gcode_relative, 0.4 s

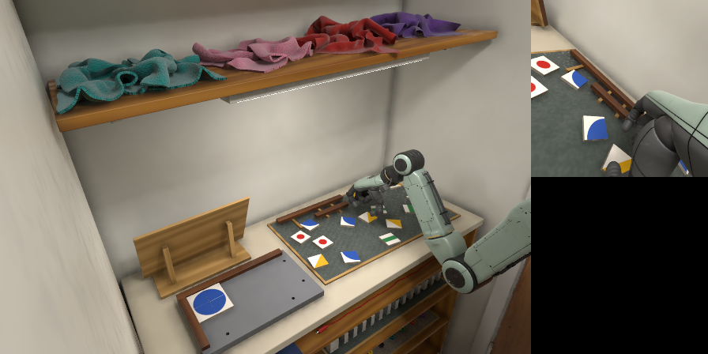R 605 45 57, 1 1 -100, 98 21 1, 34, tips 20 20 134, 21 93 136, 8 52 89, -14 48 80. Camera -152 783 769, 79 -38 -48, -46 -89 -6

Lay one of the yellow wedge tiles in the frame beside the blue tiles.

G91 G1 X3.8 Y-21.9 Z-16.4 A-0.1 B0.3 C-3.4 S34.4
